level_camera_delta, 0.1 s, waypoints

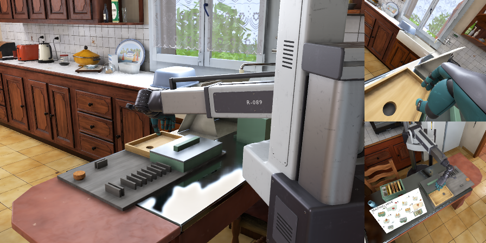R -85 447 1368, 3 95 30, 45 -29 85, 30, tips 15 25 122, 21 70 123, 4 70 123, -13 71 120, -28 72 108. Base. Camera 550, 0 29 96, 100 0 0

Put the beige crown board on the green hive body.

R453516475501501489499t500500500i500499499m500499499r500499500l500499500 B500500500
